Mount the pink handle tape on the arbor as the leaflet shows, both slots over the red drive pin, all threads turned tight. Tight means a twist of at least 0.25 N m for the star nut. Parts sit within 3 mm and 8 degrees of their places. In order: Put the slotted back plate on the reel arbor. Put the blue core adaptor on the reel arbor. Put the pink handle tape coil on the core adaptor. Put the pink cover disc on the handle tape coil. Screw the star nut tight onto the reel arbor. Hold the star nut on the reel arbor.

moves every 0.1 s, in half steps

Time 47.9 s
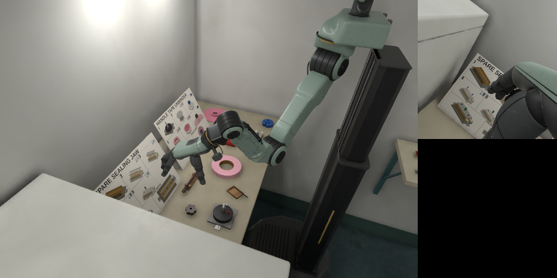C538 R483673422490599494403492523115t519487648i527625649m505626650r484626645e567678464

hold
Rm500498500
Ri497500500m500477498r500488501
Ri495500500m501448482r500451492
Ri493500499m502435455r502430465
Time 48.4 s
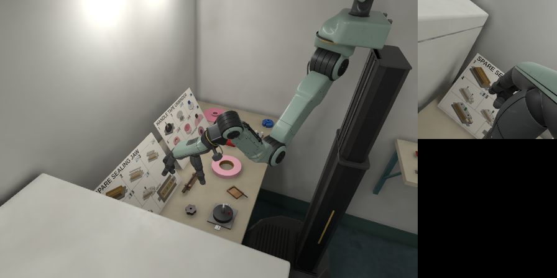C538 R483673422490599494403492523099t519487648i524624649m506587641r483594644e567678464

Rm502452449r503439437
Rm502479463r504471444
hold
Rm501498492r500500491
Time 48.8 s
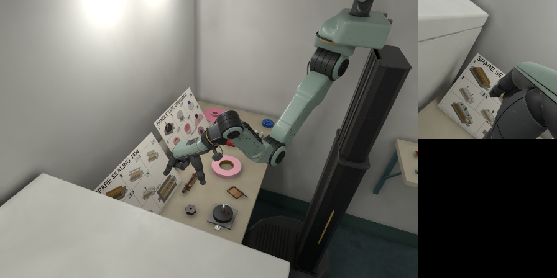C538 R483673422490599494403492523081t520487647i520621650m508553595r487549581e567678464

Ri499500500m500499494
R500504500500496500500t500503501i500497500
R503510499500492500500t500507501i500494500
R503522497500484500500t500510501i500491500
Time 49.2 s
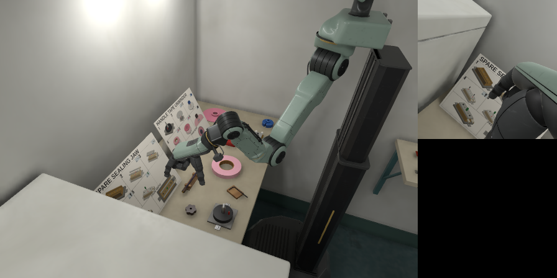C538 R483675421490599493402492519073t520492649i520615650m508552589r487549580e568678464

R503536497502474501500t500511501i500491500
R506546496502468501500t500510500i500495500
R506548496500466500500t500510500i500496500
R506546496500464500500t500503500i500496500
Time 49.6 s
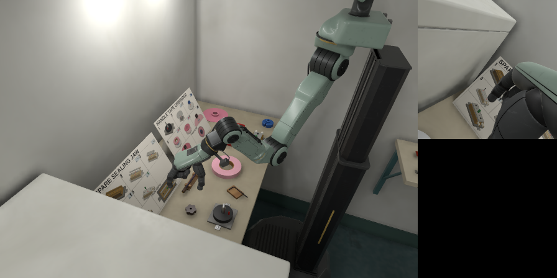C538 R484685420492599493401491494056t520505649i520608650m508552589r487549580e571684471

R507548494500464500500t500503500
R504548495500466500500t500503500i500496500r500500499
R504548495499464502500t500511500i500490500m500500497r500500497
R506548496499464502500t500501500i499500500m500501500r500500499
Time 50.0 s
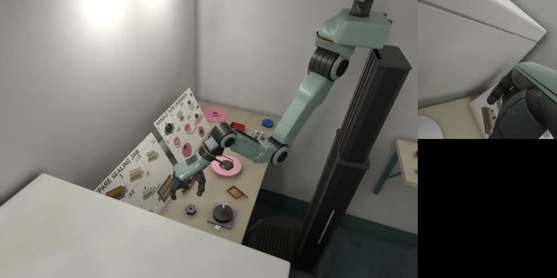C538 R485695419493599491406491467046t520511649i520600650m508552588r487549578e575689477

R506548496502466501500i500503500m500500501r500500501
R504548495502466501500m500500502
R505550493499464502500
R505548493499464502500
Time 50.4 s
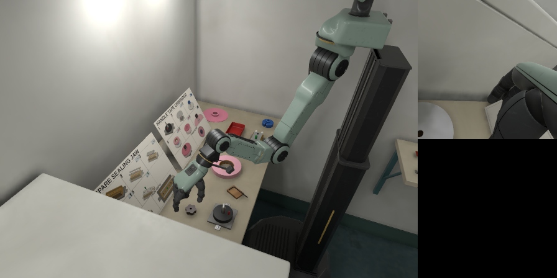C538 R487705418495599491416491446052t520507649i520605650m508552590r487549580e577691483

R506548496499466502500
R506548496499466502500
R506548496500464500500
R505546493500464500500
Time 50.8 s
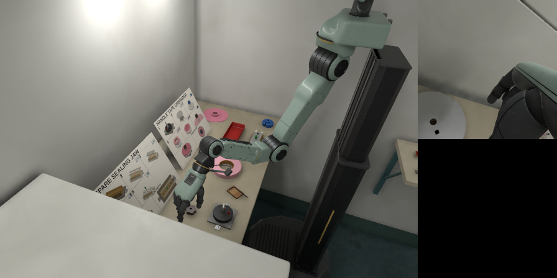C538 R488717416497600491437491423053t520507649i520605650m508552590r487549580e577692486

R504546495499466502500
R504548495499466502500
R507548494499464502500
R507546494499464502500
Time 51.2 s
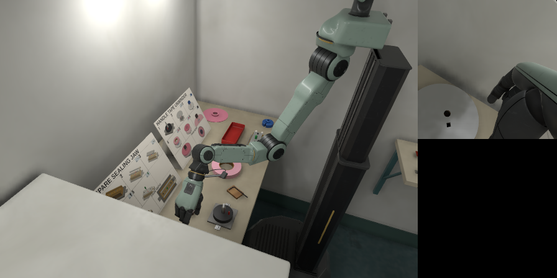C538 R489726415497599490457490410053t520507649i520605650m508552590r487549580e574691487

R504548495499466502500
R504548495499466502500
R504548495500466500500
R506546496500466500500
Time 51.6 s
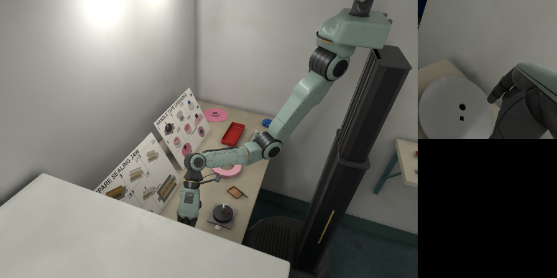C538 R490738414500599490486490402053t520507649i520605650m508552590r487549580e569688486

R505544493499466502500
R504536495499472502500
R503524497500482500500
R503512499500492500500
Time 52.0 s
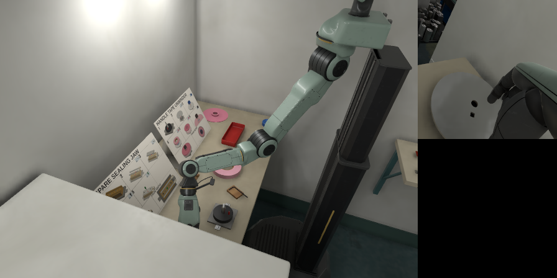C538 R491745413501599489504489401053t520507649i520605650m508552590r487549580e563684484

hold
hold
R505506502
R511518505500498500500
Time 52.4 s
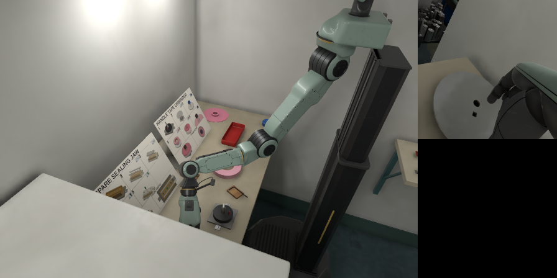C538 R492746413501599489504489401053t520507649i520605650m508552590r487549580e563684484

R518528508
R520532509
R515528506
R507520503499500502500
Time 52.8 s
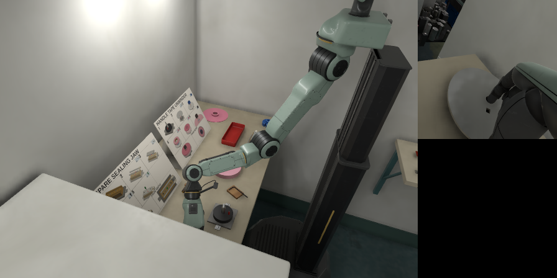C538 R495752415500599489505489401053t520507649i520605650m508552590r487549580e566686485

R502514501
R501510498
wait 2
Rt500501500i500499500
Rt500504500i500495500
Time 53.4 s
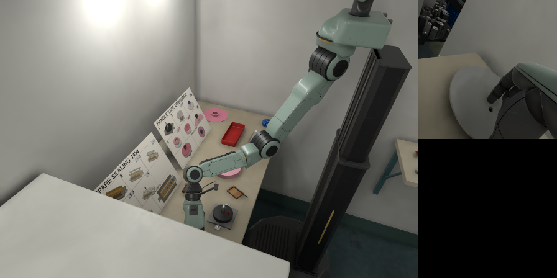C538 R496754414500599489505489401052t520507649i520605650m508552590r487549580e566686485

Rt500508500i500492500
Rt500510500i500489500
Rt500510500i500501500
Rt500499500i501498500r500500499
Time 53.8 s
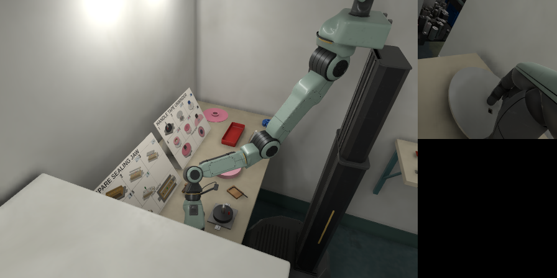C538 R496754414500599489505489401043t520515649i519601650m508552590r487549580e567686485

Rt500508499i501489499m500500497r500500497
Rt501517497i502478498m500500496r500500496
Rt501523496i503474497
Rt501522497m500500496r500500496
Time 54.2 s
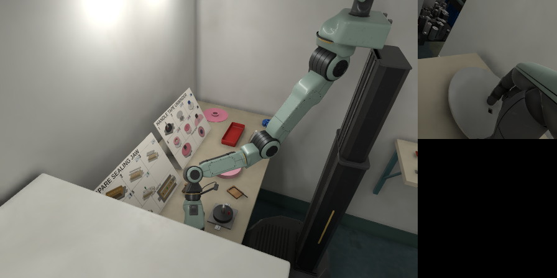C538 R496754414500599489505489401041t520516649i519600650m508552586r487549576e567686485

Rt501526496i503471496m500500496
Rr500500497
Rm500500496r500500497
hold
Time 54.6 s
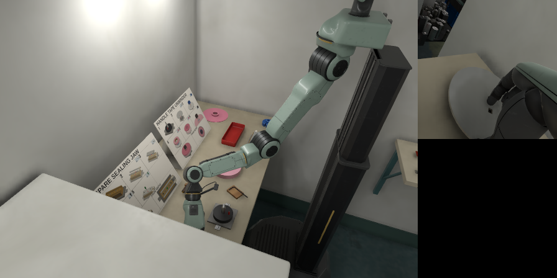C538 R496754414500599488505488401041t520516649i519600650m508552582r487549573e567686485

Rm500500496r500501497
R499500502
R499494502m500501497r500501497
R500486500
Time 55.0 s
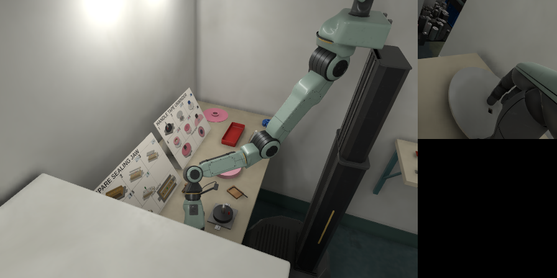C538 R496754415500599489505489401041t520516649i519600650m508553578r487550570e567687485

R504470502502504501500m500501498r499501498
R507456503500510500500
R513448506498520499500
R517448510498528499500
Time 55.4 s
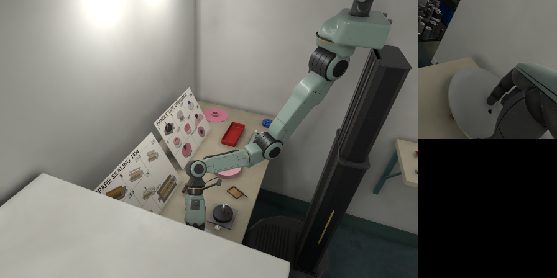C538 R497746415499599489497489401042t520516649i519600650m508554576r486551568e572690487

R523452512497532501500
R525456513497534501500
R526460516498536499500
R524462515498536499500
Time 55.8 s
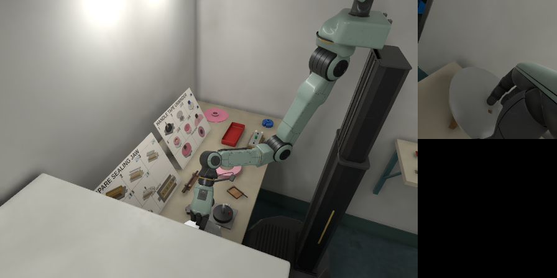C538 R502736418496599489471488405042t520516649i519600650m508554576r486551568e585697492

R525464513497534501500
R525468513497534501500
R525472513497536501500
R525474513499536502500
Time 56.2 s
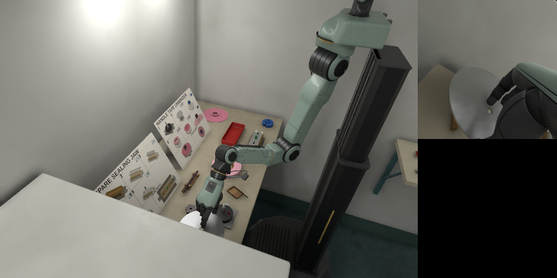C538 R507729421493599489446487417042t520516649i519600650m508554576r486551568e596701496

R525476513499536502500
R525480513499536502500
R525484513499534502500
R525484513499534502500
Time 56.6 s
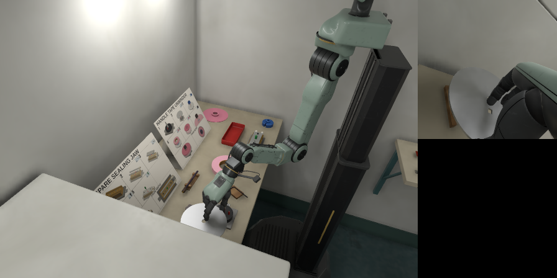C538 R513725424489599491426486435042t520516649i519600650m508554576r486551568e605703498

R525488513499536502500
R525490513499536502500
R525492513499536502500
R525494513499536502500
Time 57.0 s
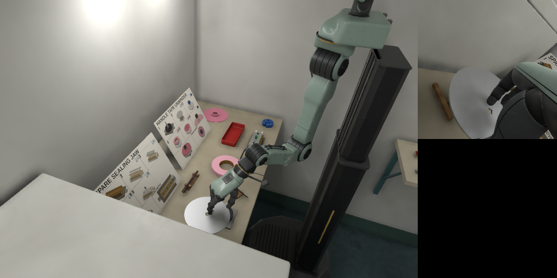C538 R518723427486599494411485458042t520516649i519600650m508554576r486551568e611704501

R525498513499536502500
R523500512499536502500
R523502512501534503500
R525504513501534503500
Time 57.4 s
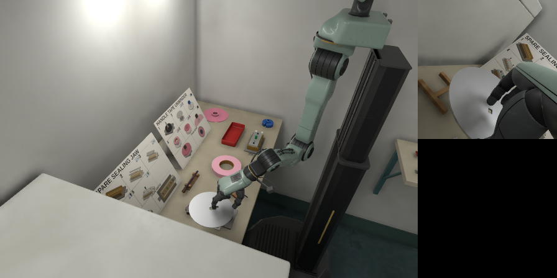C538 R523723430484599497403483481042t520516649i519600650m508554576r486551568e614704502

R526506511500536500500
R524508511500536500500
R523510512501536503500
R525512513502536501500
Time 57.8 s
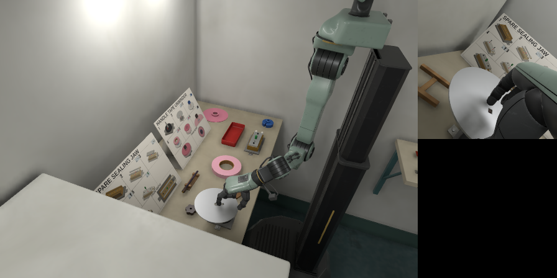C538 R528725433482598502402482511042t520516649i519600650m508554576r486551568e614704500

R523514512502536501500
R523516512502534501500
R524516511502534501500
R522514510502532501500
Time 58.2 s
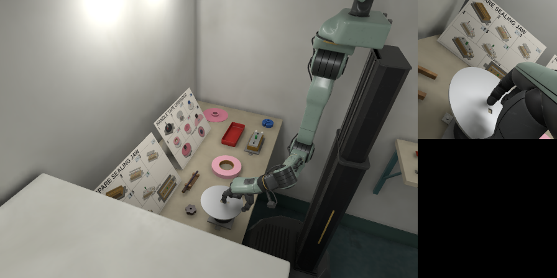C538 R534728436482598507409481537042t520516649i519600650m508554576r486551568e613703497

R516512509502524501500
R508508506502514501500
R504504502503508499500
R502500501
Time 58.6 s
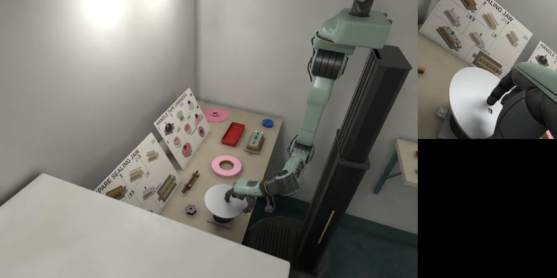C538 R536730438483598510415480549042t520516649i519600650m508554576r486551568e612703495

hold
hold
R499504502
R497512503501502503500
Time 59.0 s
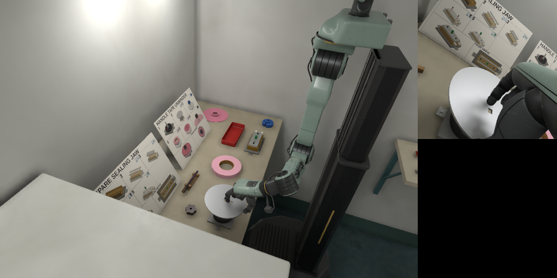C538 R536731438484598510415481549042t520516649i519600650m508554576r486551568e612703494

R497522503501504503500
R495530502502504501500
R497530503502504501500
R499526502
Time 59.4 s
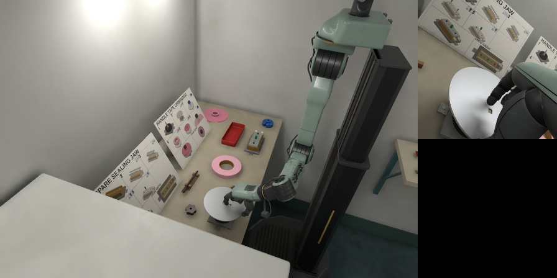C538 R535737438483598512417480551042t520516649i519600650m508554576r486551568e612703494

R500522500
R502520501
R502514501
R500510500500500500500t502525496r500501500
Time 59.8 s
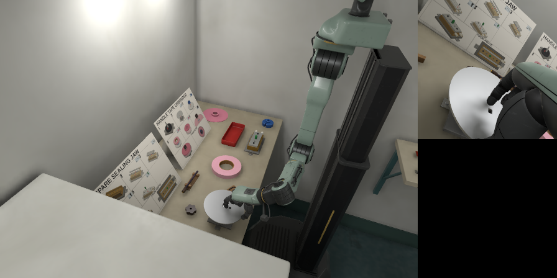C538 R535742438483598512417480551042t520516649i519600650m508554576r486551568e612703495

Rt501518498i502478498m500500503r501500502
R500500500t500505500i501491500m500500507r501499506
Rt499496500i500501500m500497510r501496509
Rt499495500i500502500m500499510r500497509
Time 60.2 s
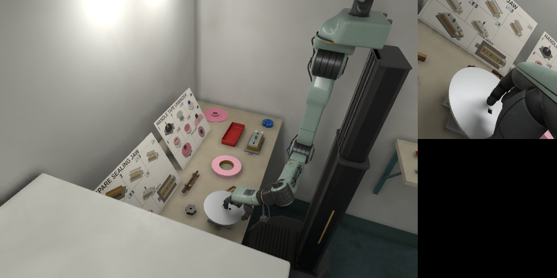C538 R535742438483598512417480552043t520514649i519600650m508553582r487549573e612703495

Rt500495500m500500507r500499507
Rt500497500m500501504
Ri500502500
R500500500t500499500i500503500
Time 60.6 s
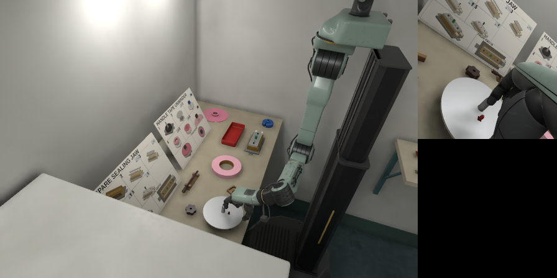C538 R535742438483598512417480551047t519510649i519601650m508552589r487548580e612703495

R503496499t500496500i500507500
R505490498t500499500i500505500
R509472495t500496500i500508499
R510458493t500495500i500510499
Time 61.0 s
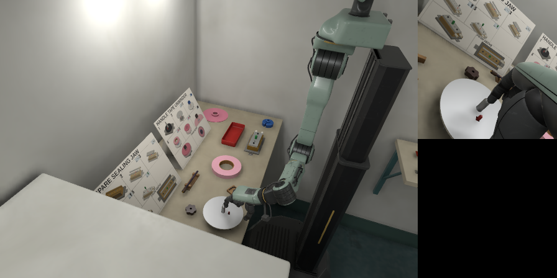C538 R536739438483598512417479551052t519508649i519606650m508552590r487548580e612703495

R509456495i500505500
R506464496i500501500
R503480497i500497500
Ri500498500
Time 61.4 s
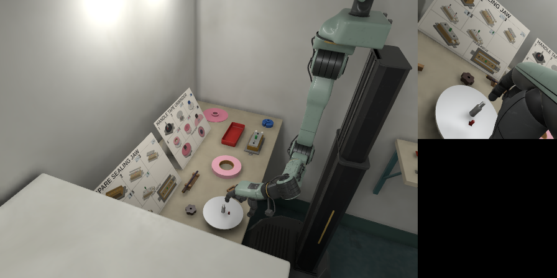C538 R538732437483598512417480551059t519503649i519610650m508552590r487548580e612703493

hold
hold
R495496515497504501500
R489492535495508502500
R482490560494516504500
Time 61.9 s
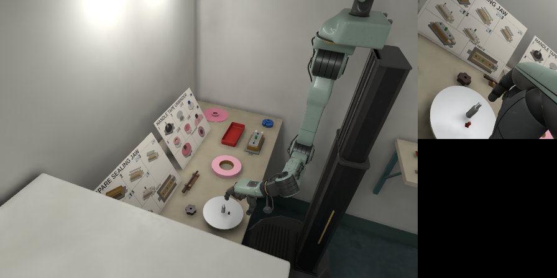C538 R537731440483598510418480554059t519503649i519610650m508552590r487548580e612703495

R477486582491522505500
R478484595490526507500
R482484601492526508500
R485484603495528507500
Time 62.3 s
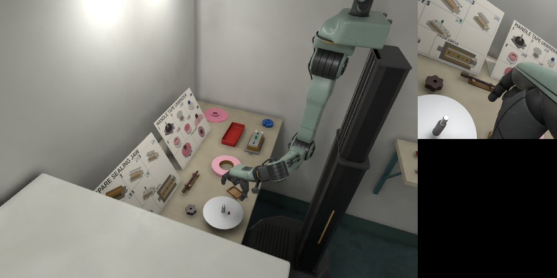C538 R532728460480598506430481569059t519503649i519610650m508552590r487548580e616704504

R485486603495528507500
R487488604497528507500
R492488603498528505500
R494490602498530505500
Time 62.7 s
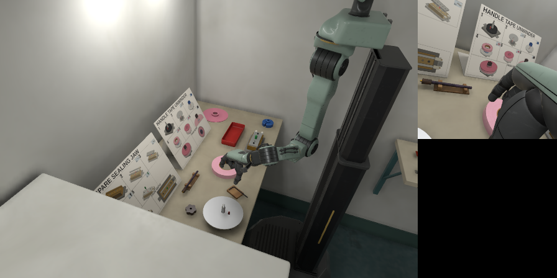C538 R529725483478597506447483583059t519503649i519610650m508552590r487548580e622704510

R492490602499530506500
R494490602500528504500
R497492601501528503500
R499494602501528503500
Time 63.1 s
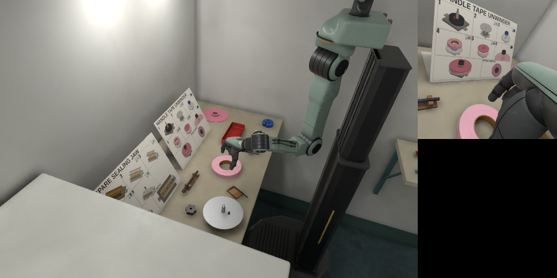C538 R528723505477597509467483593059t519503649i519610650m508552590r487548580e626704512

R499496602500528504500
R499496602498528504500
R500498603499528502500
R502500604498528504500
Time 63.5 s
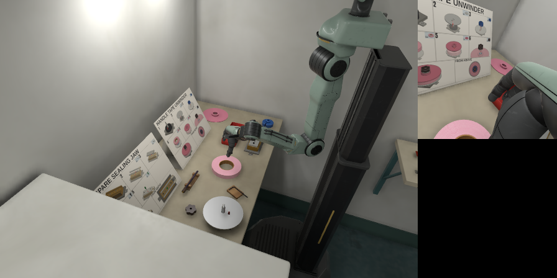C538 R528722528477597511487486598059t519503649i519610650m508552590r487548580e627704510

R506502605498526504500
R510504605498526504500
R514506602498526504500
R519508600496524505500
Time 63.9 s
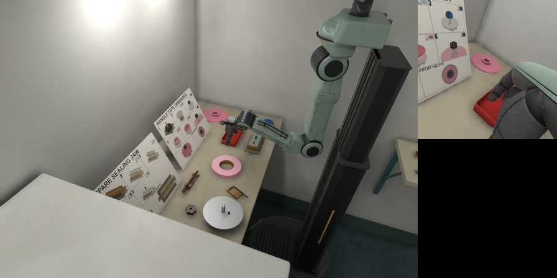C538 R531723551477597512506489599059t519503649i519610650m508552590r487548580e626704508

R526508599496524505500
R534508596498526505500
R540506592499528506500
R546502588500530504500
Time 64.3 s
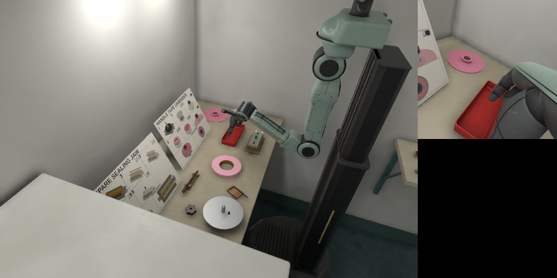C538 R538724572475596512525494597059t519503649i519610650m508552590r487548580e624704507

R552500586500532504500
R556502586500534504500
R561504584503534503500
R564504578503534503500
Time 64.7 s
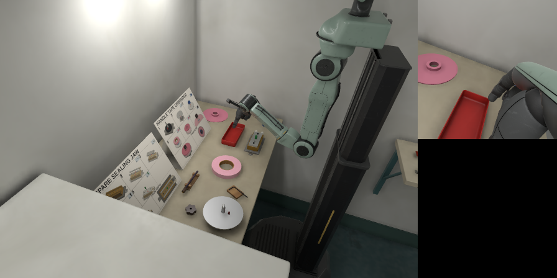C538 R551725591475595517548497588059t519503649i519610650m508552590r487548580e621704508

R567504576505534504500
R569508572505532504500
R573514567507530505500
R577518563508530506500
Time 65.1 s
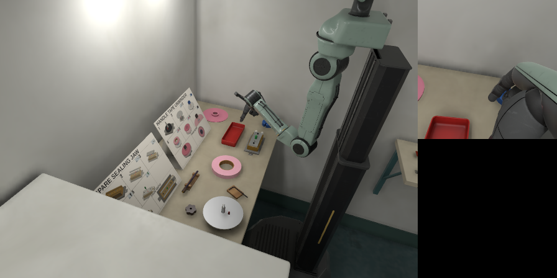C538 R566726607475594525567498574059t519503649i519610650m508552590r487548580e619704509

R580524557508528506500
R582530552508526506500
R585536544510524507500
R587542536511522509500
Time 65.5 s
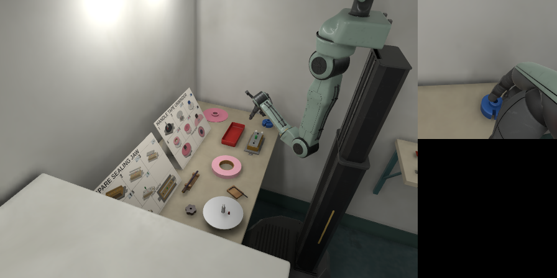C538 R584733619476591535580498560059t519503649i519610650m508552590r487548580e620704507

R589546531511520509500
R586548523512516507500
R578546517513514506500
R560538509509512504500
